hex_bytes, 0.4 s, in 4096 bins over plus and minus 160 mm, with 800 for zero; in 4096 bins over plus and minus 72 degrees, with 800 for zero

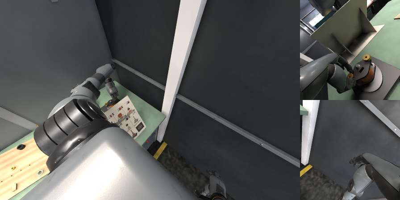R 308 708 -16, 0 100 1, 64 -1 77, 96, tips 17 -13 122, 29 106 123, 6 107 125, -18 107 121. L -297 645 532, 5 100 -4, -58 6 81, 4, tips 19 -31 122, 25 -60 124, 6 -44 64, -13 -42 57. Base. Head 40 52. Camera 1543, 0 78 62, 100 0 0

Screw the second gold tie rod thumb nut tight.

7F67F87FC8008008000008008008008008008008008008008008008007F07F47FE80E80D8C2FFF7F17ED8048008008008007F37F47FE7EF7F4800800803800800
